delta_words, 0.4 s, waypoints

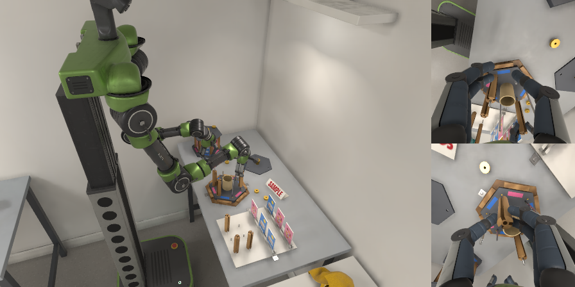R 150 1018 1094, -1 100 -2, -45 -3 -89, 15, tips 0 -16 144, 12 16 146, -12 16 146. L -31 1007 1212, 0 100 0, 83 0 56, 29, tips 0 24 145, 12 -23 147, -12 -23 147. Base. Camera 2020, 0 60 80, 100 -1 0

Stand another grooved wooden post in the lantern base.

R down 28 tipaway 0 close 15t500517493i500482492m500483493 L right 0t500499500i500500500m500500500 B500500500
